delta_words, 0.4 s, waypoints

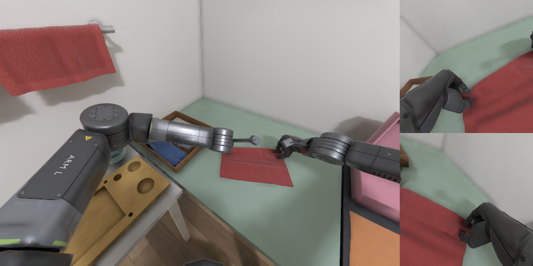R 326 464 375, -13 98 13, 15 -11 98, 8, tips 15 30 124, 15 62 126, 7 44 74, -10 40 66, -21 39 59. L 115 464 407, 16 98 9, -15 12 -98, 4, tips 15 -33 125, 16 -61 126, 6 -43 74, -10 -41 66, -21 -39 60. Base. Head 12 32. Camera 1262, -2 66 75, 100 4 0

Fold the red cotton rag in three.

R left 1 up 1 near 2 tipaway 0 close 8t499504500i501492500m500500500l501500500 L left 1 near 2 tipaway 0 close 4t500491499i501511499m500500500r500500500l500500500 B500500500
